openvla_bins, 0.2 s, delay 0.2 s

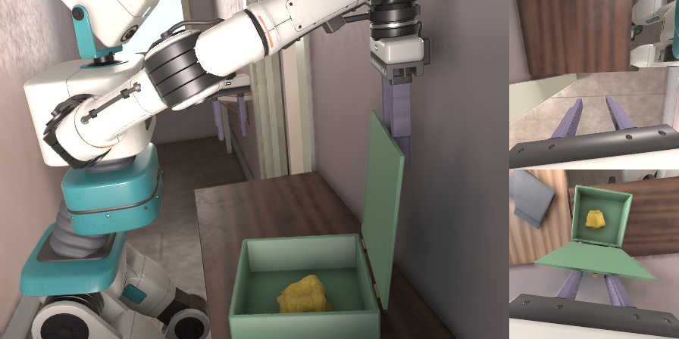R 211 -30 706, 13 92 36, 7 -37 93, 50. L -66 -105 1396, 10 93 36, -96 18 -22, 56. Base. Camera 532, -10 -93 -36

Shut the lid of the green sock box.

128 128 128 128 128 128 30 128 128 128 128 128 128 111 128 128 128
